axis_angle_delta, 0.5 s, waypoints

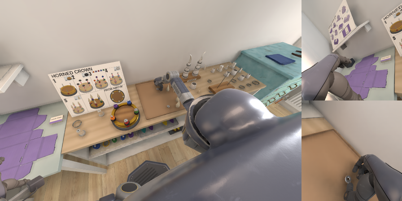R 553 -468 20, 4 0 -100, 100 -9 4, 17, tips 17 24 106, 17 70 107, 7 43 74, -10 41 66, -22 39 59. L 400 329 202, 54 17 -83, -79 -24 -56, 96, tips 15 12 123, 21 -106 124, 4 -106 125, -13 -107 122, -28 -104 102. Base. Head -37 52. Camera 93 -47 634, 50 -37 -78, -60 -80 0

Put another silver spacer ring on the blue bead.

right position: 0.0 -0.1 -2.0; gripper: 0.8; thumb: 0.1 0.5 0.0; index: 0.1 -0.9 0.0; middle: 0.0 0.0 -0.1; little: 0.0 0.0 0.0
left position: 0.0 0.0 0.0
base: 0.0 0.0 0.0
